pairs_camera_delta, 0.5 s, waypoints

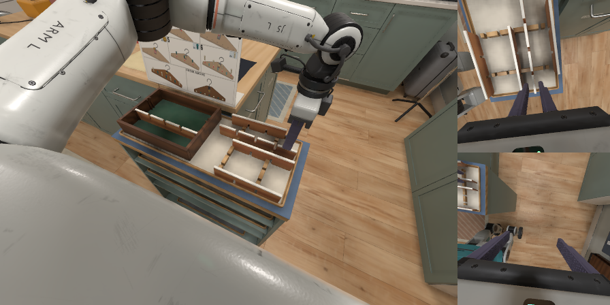R 448 92 106, 0 59 81, 90 35 -26, 128. L 174 -33 489, 0 59 81, 44 -72 53, 26. Base. Head 26 54. Camera 460, 0 -59 -81

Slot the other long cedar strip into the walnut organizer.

R: position x=+0 y=+0 z=+0 | L: position x=+0 y=+26 z=+37 rotation rx=+0.0 ry=+0.0 rz=+0.0 | base forward=+0 left=+0 turn_left=+0.0 | head pan=-0.2 tilt=+0.0
